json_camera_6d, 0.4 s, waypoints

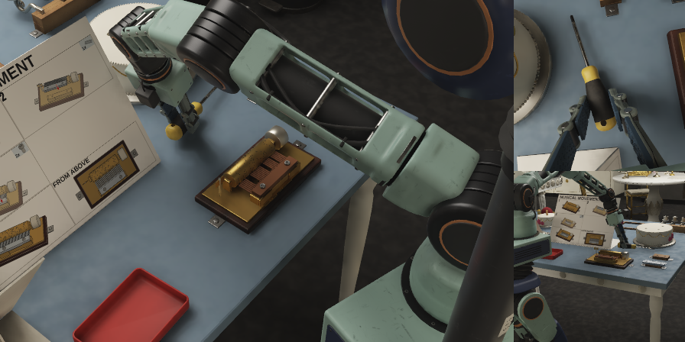R -144 -100 1513, 17 42 89, 85 40 -35, 33. Base. Camera 1859, 1 -68 -73
{"arm": {"position": [-0.144, -0.100, 1.513], "rotation": [0.505, -0.813, 0.291, 0.847, 0.400, -0.351], "gripper": 0.033}, "base": [0.000, 0.000, 0.000]}

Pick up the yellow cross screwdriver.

{"arm": {"position": [-0.144, -0.106, 1.506], "rotation": [0.503, -0.814, 0.290, 0.847, 0.399, -0.351], "gripper": 0.002}, "base": [0.000, 0.000, 0.000]}
